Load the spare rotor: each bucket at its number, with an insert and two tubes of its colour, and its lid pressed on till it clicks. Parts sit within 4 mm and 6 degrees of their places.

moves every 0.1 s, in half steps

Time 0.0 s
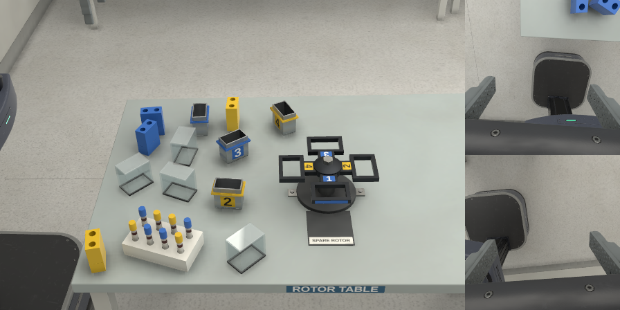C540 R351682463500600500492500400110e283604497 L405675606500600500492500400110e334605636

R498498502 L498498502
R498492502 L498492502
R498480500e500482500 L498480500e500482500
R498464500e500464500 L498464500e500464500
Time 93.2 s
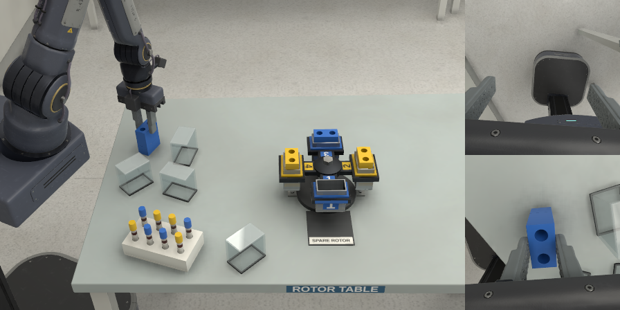C540 R433737564500600500588501453030e426603546 L344666651500600500589500455110e288595597

R500482498500502500500
R507464495
R520442485500506500500
R536426475498512500500
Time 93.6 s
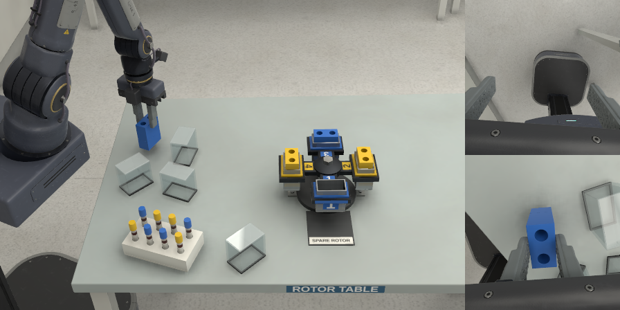C540 R435730563499600500587501451030e423599536 L344666651500600500589500455110e288595597

R548420467498514500500
R556422462500516498500
R567440456500520498500
R577462449498524500500
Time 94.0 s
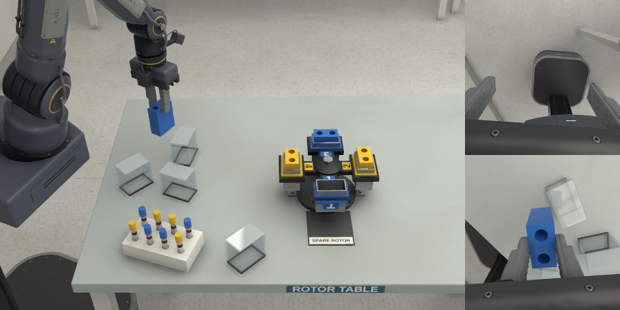C540 R447715555500600500580500440030e416595516 L344666650500600500589500455110e288595597

R587474444498526500500
R587480444500526500500
R586484442500526498500
R588484441500526498500
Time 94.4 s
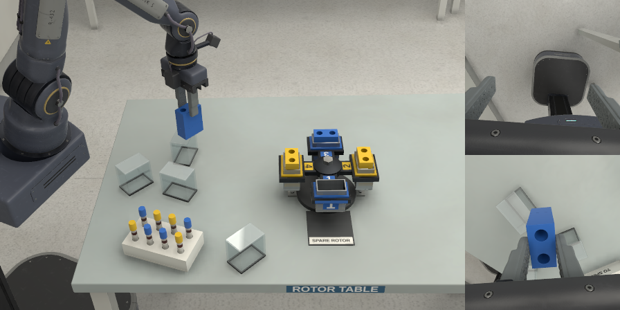C540 R466710543500600500567500426030e418596516 L344666651500600500589500455110e288595597

R588482442500526500500
R590482443500526500500
R588484442498526498500
R586482442498526498500e543522535
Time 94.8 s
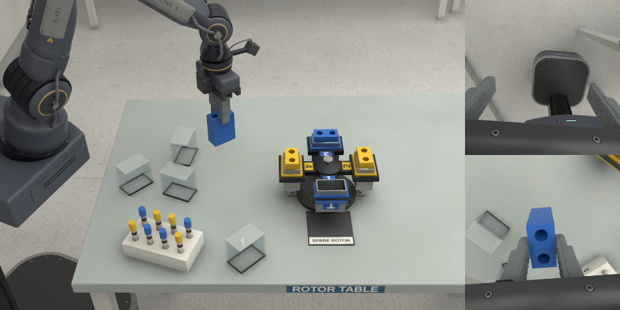C540 R485707531499600500552500414030e425599522 L344666651500600500589500455110e288595597

R586482442500526498500
R585482444500526498500
R588484441500528498500
R586488442500526500500
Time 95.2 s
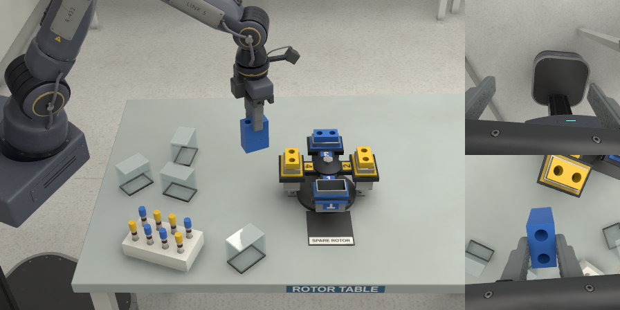C540 R504704519500600500534500406030e437606528 L344666651500600500589500455110e288595597

R586492442500526500500
R588496442498526498500
R588500442498528498500
R588506442500526498500
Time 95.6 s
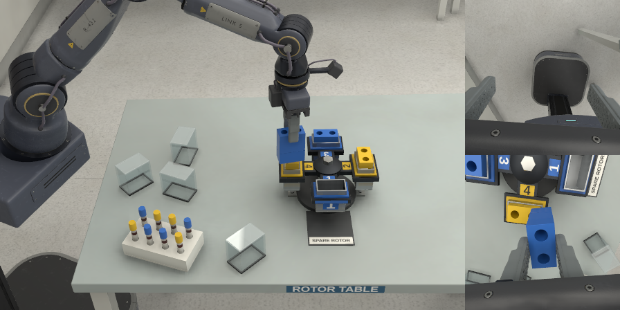C540 R523703506499600499514500401030e452620528 L344666651500600500589500455110e288595597

R583514448500524498500
R574518451500522498500
R558518462500518498500
R538512475500512498500
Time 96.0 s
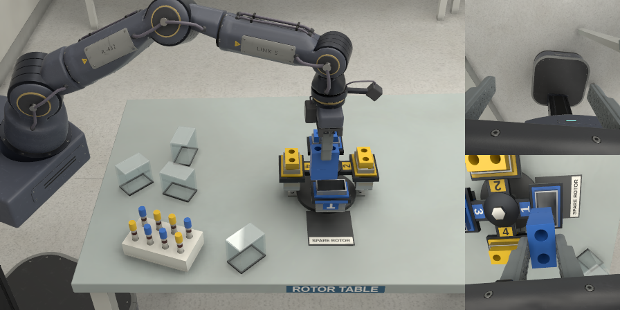C540 R539707496499600500498500400030e465641519 L344666650500600500589500455110e288595597

R518502489
hold
R498496500500500498500
hold
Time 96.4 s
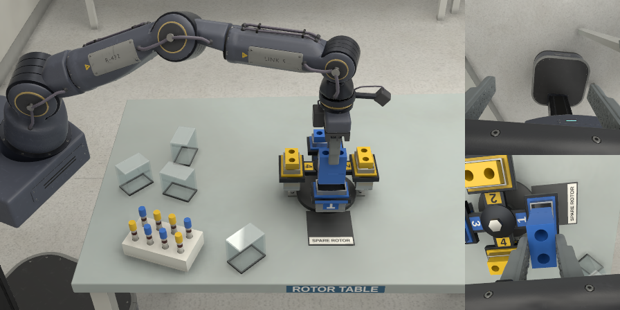C540 R542708495500600500496500400030e467645517 L344666651500600500589500455110e288595597

hold
R498506500
R498516498
R498524500
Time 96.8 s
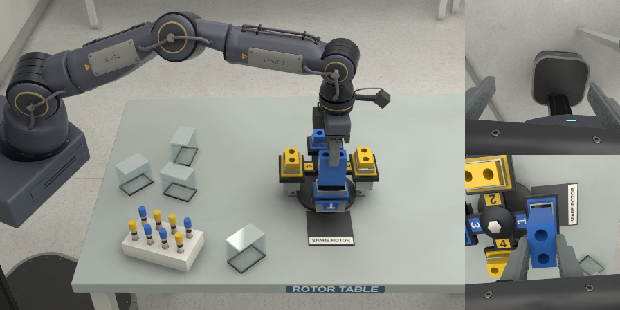C540 R542710495500600500496500400030e467646517 L344666651500600500589500455110e288595597

R498528500
R498536500
R496544499
R496548499
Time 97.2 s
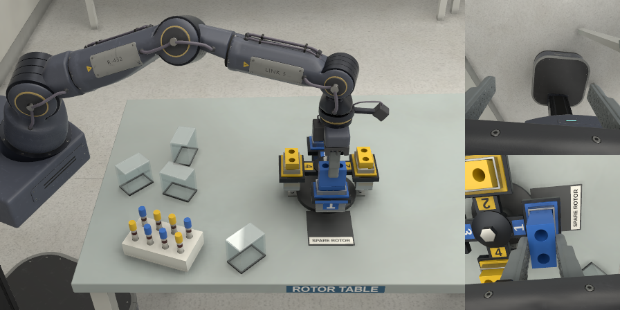C540 R542719495500600500496500400030e468649517 L344666651500600500589500455110e288595597

R498544500
R498534498
R498522498
R496508499
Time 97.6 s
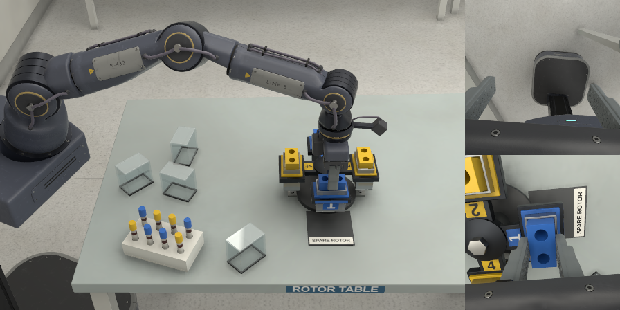C540 R542727495500600500496500400030e469652518 L344666651500600500589500455110e288595597

hold
hold
hold
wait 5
R496498499500500498511
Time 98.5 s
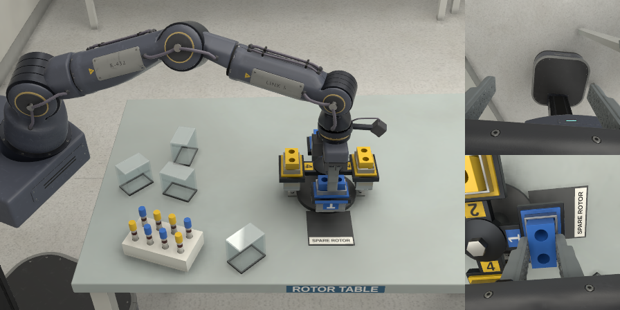C540 R542727495500600500496500400030e469652518 L344666651500600500589500455110e288595597

hold
hold
hold
hold
